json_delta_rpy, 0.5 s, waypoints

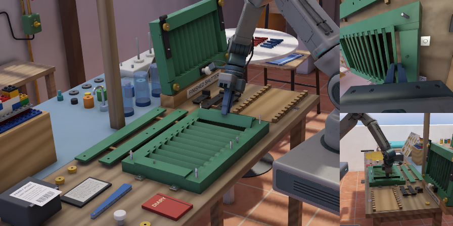R 528 -34 846, -10 49 -87, 15 -85 -50, 7. Base. Camera -575 1304 1608, 66 -64 -40, -72 -69 -6

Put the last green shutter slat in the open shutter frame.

{"arm": {"position": {"x": -1.8, "y": 0.9, "z": -2.6}, "rotation": {"roll": 0.1, "pitch": -0.5, "yaw": -0.3}, "grip": 0.00}}
